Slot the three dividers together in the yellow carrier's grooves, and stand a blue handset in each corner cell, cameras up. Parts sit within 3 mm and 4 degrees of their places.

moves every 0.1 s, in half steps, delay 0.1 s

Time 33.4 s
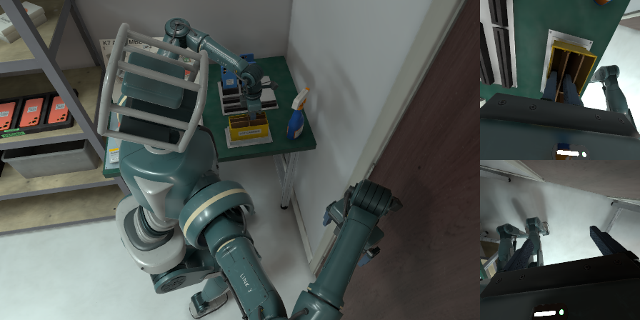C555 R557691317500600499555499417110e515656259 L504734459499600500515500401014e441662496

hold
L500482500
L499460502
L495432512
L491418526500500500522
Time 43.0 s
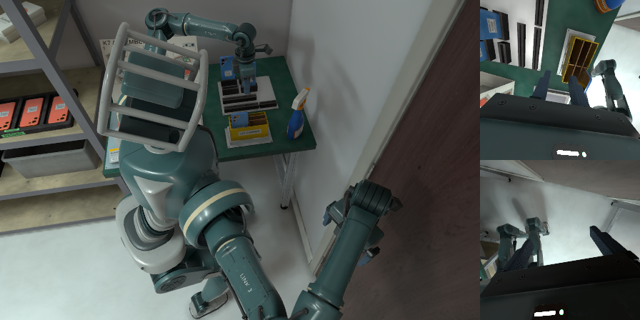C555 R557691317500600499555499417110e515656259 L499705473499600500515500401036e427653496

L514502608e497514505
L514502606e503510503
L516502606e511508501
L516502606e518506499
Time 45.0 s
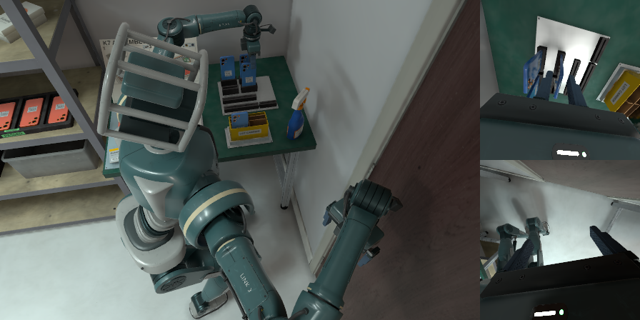C555 R557691318500600499555499417110e515656259 L506720522500600501515501401024e434663498

L500510500
hold
hold
L500480500
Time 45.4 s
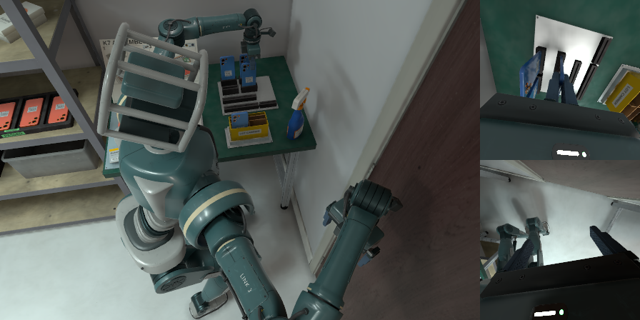C555 R557691317500600499555499417110e515656259 L506722522499600500515500401007e434664498

L500456500
L502422499
L500402494e503456489
L504400470
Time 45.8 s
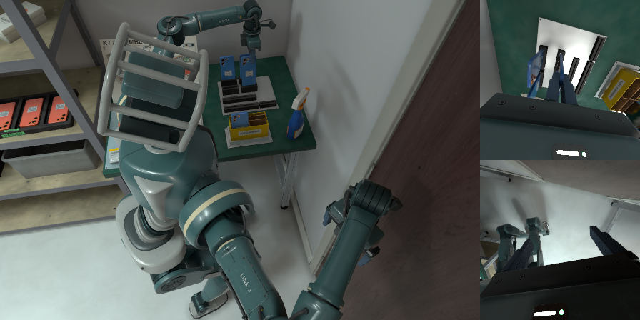C555 R557691318500600499555499417110e515656259 L506711522500600500515500401007e435661497

L506416442
L509444414
L510466397
L513478390
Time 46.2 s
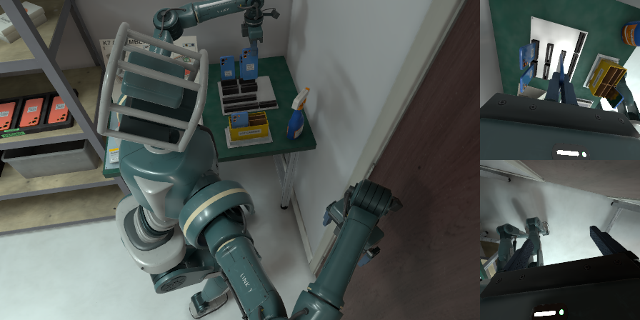C555 R557691317500600499555499417110e515656259 L507696508499600501515501401007e434653495

L512480388
L512484388e511476488
L513488386
L513492384
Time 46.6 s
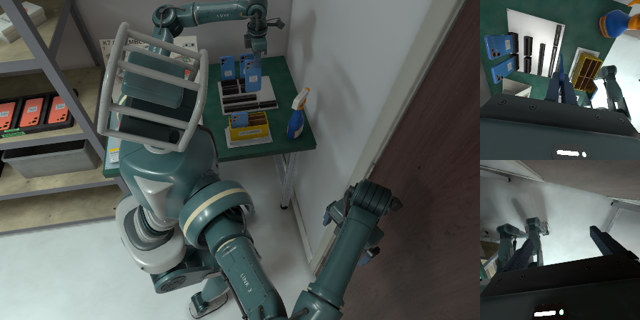C555 R557691318500600499555499417110e515656259 L510692485499600501515501401007e435649494

L513494386
L512498388
L512500395
L509508421e528484482
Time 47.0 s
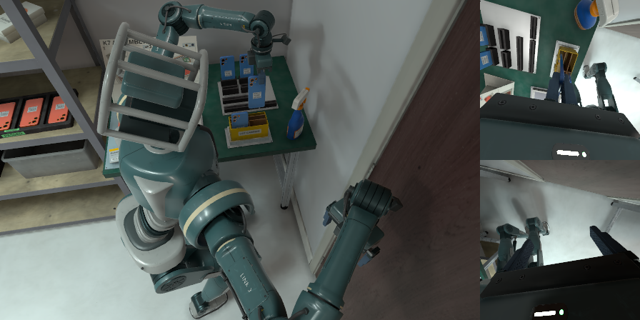C555 R557691318500600499555499417110e515656259 L512692462499600501515501401007e442645490

L507514450e518492489
L502514479e507498496
hold
hold
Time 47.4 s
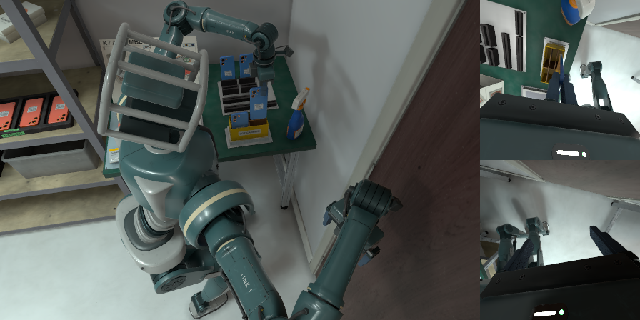C555 R557691317500600499555499417110e515656259 L513694452499600501515501401007e446643487

hold
L500512500
L500526500
L500536500
L502540499
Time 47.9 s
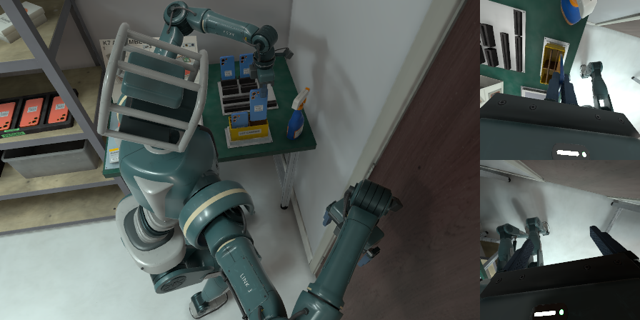C555 R557691317500600499555499417110e515656259 L513697452499600501515501401007e447644488

L500554500
L500564500
L500572500
L500568500
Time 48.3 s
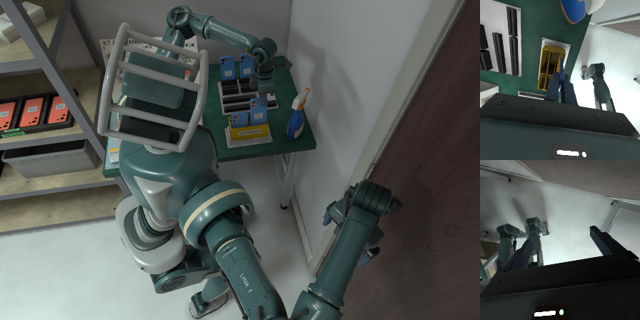C555 R557691317500600499555499417110e515656259 L513708452499600501515501401007e448649489

L500552500
L500536500
L502522499
L500516500e502498499
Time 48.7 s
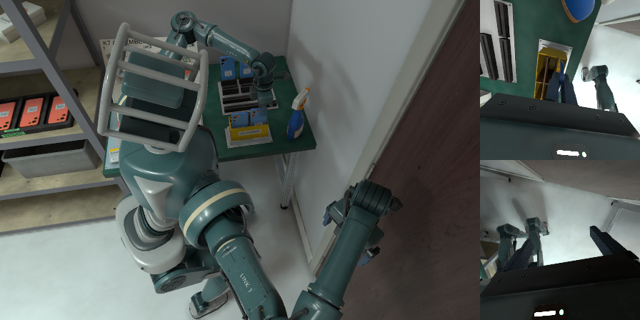C555 R557691318500600499555499417110e515656259 L513719452499600501515501401007e449654491

L500508500e500496500
hold
hold
hold
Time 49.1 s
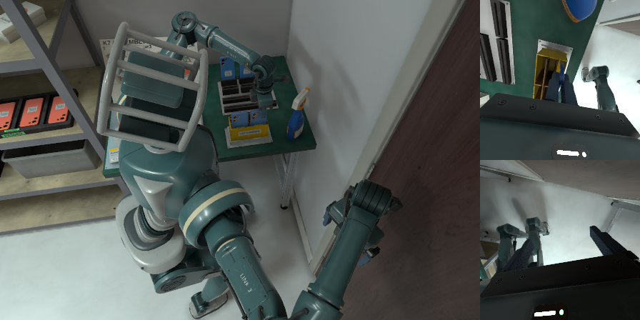C555 R557691317500600499555499417110e515656259 L513722452499600501515501401007e450654491

L500500500499500498520
hold
hold
hold
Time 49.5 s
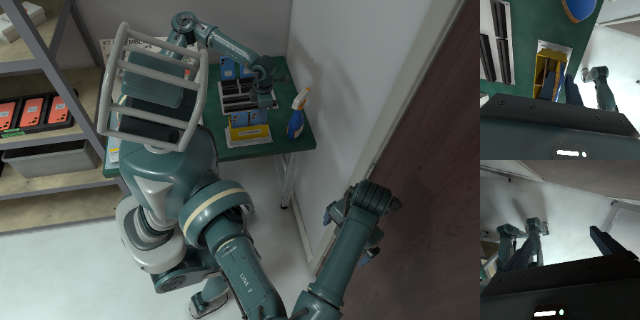C555 R557691317500600499555499417110e515656259 L513722452500600500515500401025e449654491

hold
hold
hold
hold
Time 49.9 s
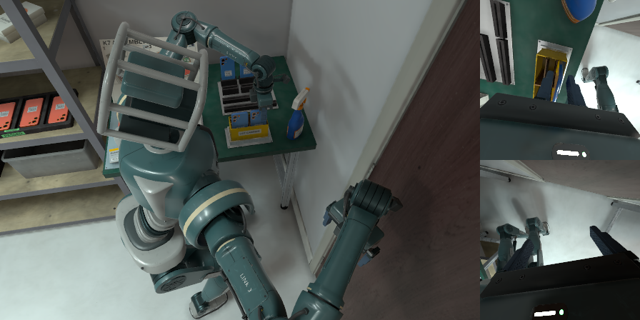C555 R557691317500600499555499417110e515656259 L513722452500600500515500401027e449654491

hold
hold
hold
hold
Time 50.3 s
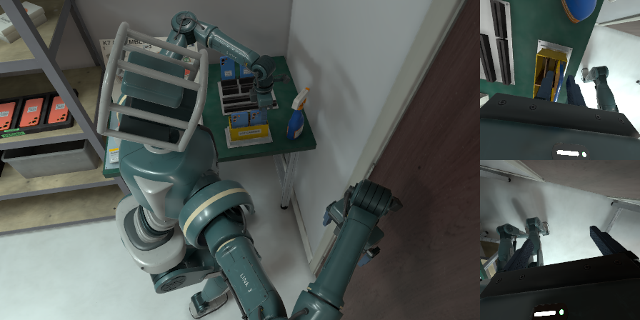C555 R557691317500600499555499417110e515656259 L513722452500600500515500401027e449654491

hold
L500480500
L498458501
L498430507
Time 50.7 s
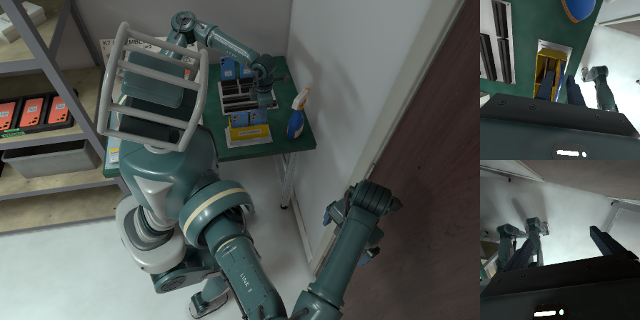C555 R557691318500600499555499417110e515656259 L513719452500600500515500401027e449653491

L491418519500500500509
L479436552
L468470584
L462496602e432514524
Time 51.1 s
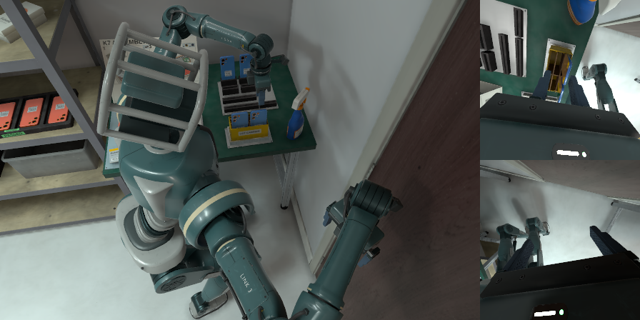C555 R557691317500600499555500417110e515656259 L510705460500600500515500401036e443649491

L461502603
L462502600
L461502605
L461502603
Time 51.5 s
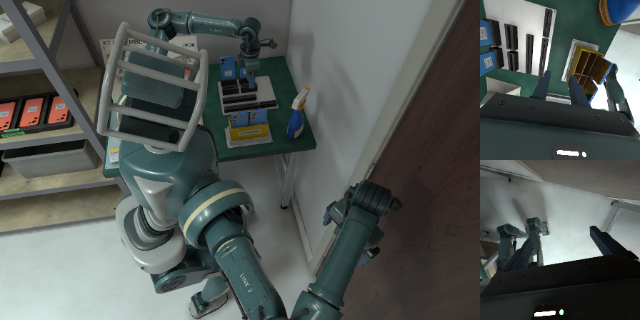C555 R557691317500600499555500417110e515656259 L502705481500600500515500401036e430653496

L461502603
L462502600
L461502603e470510502
L462502602e475506501
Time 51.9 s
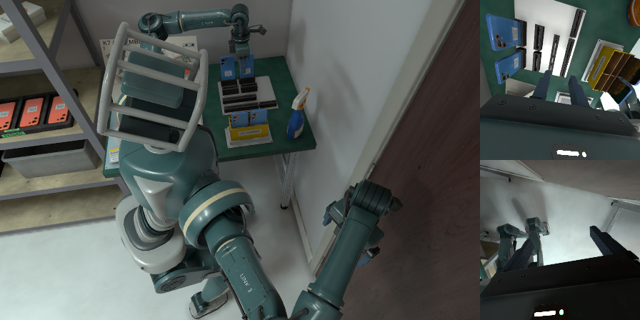C555 R557691317500600499555499417110e515656259 L494706502500600500515500401036e420658498

L461500603
L461502598
L463502596
L470502577
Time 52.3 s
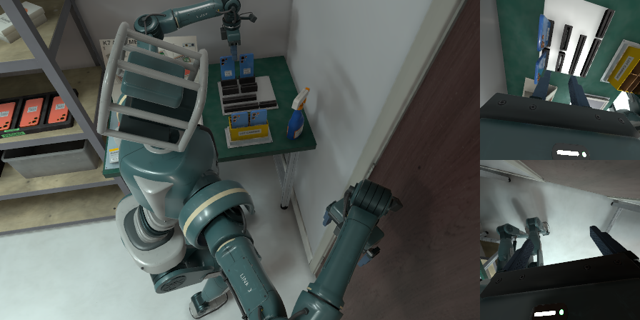C555 R557691317500600499555499417110e515656259 L486706524500600500515500401036e416660498

L480500554
L491500526
L498500509
hold
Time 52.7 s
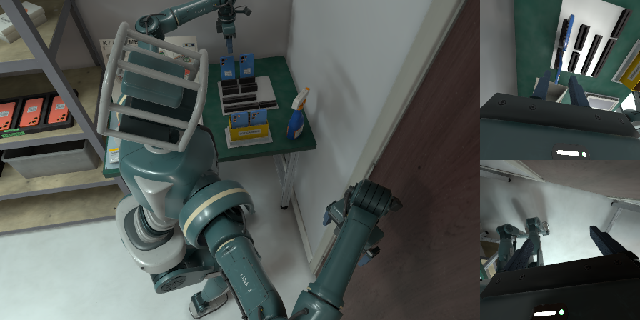C555 R557691317500600499555499417110e515656259 L483706533500600500515500401036e416661498

hold
L500500500
hold
L500508500500500500492
L500524500
L500542500501500502500
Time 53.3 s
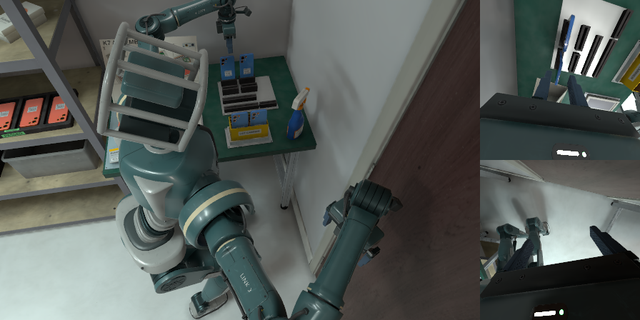C555 R557691317500600499555499417110e515656259 L483707533500600500515500401028e416661498

L500558500
L502560499
L500552500
L500536500500500500472
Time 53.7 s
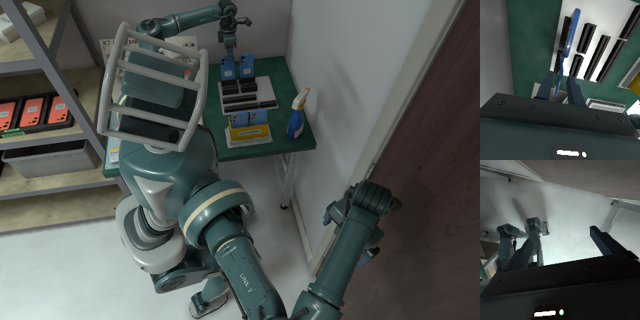C555 R557691317500600499555499417110e515656259 L483719533499600500515500401028e416664499

L500518500
hold
hold
L500500500
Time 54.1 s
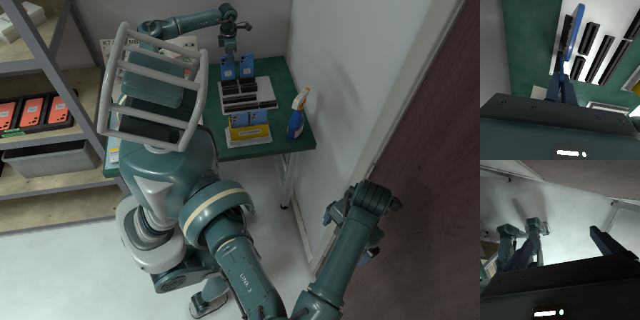C555 R557691317500600499555499417110e515656259 L483722533499600500515500401007e416666499

hold
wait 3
L500478500e501484498
L500452500
L502418499
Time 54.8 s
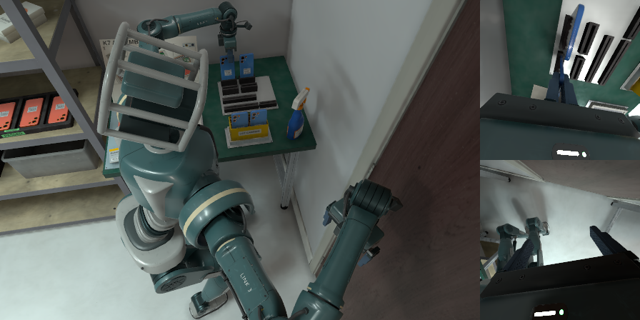C555 R557691318500600499555499417110e515656259 L483721533499600500515500401007e416665499

L502400493
L505404465
L510422433
L515452406
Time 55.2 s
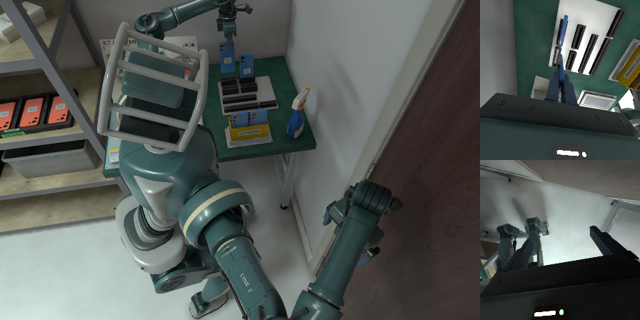C555 R557691318500600499555499417110e515656259 L484701529499600501515501401007e416659498

L517472391
L517484385e493486496
L519486384e501484496
L520486382e509482495
